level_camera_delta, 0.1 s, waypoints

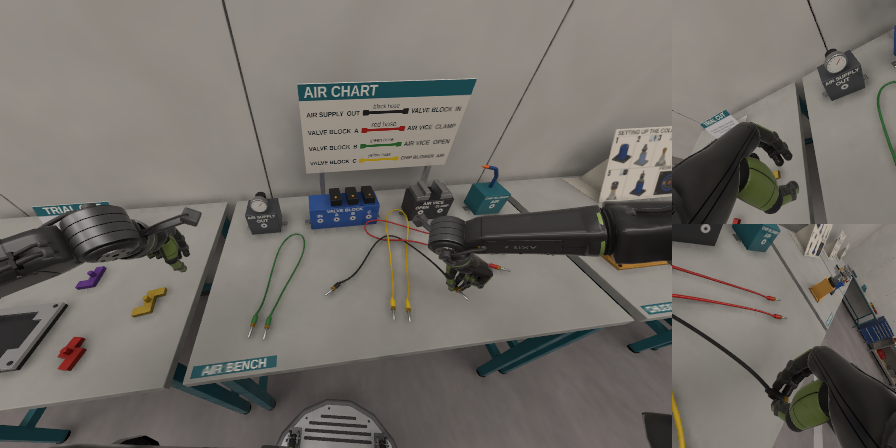R 313 521 302, 2 98 -20, 94 5 34, 8, tips 15 33 124, 24 57 125, 5 57 125, -10 43 56, -22 42 51. L -356 423 310, 0 100 -1, 46 -1 -89, 27, tips 15 -26 124, 23 -68 125, 6 -68 125, -10 -40 66, -21 -39 60. Base. Camera 629, 0 70 71, 100 0 0

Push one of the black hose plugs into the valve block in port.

R575507535501465500492t503525490i497487495m500487494r500499500l501500500 L500500500500501501499t500500500i500500500m500500500r500500500l500500500
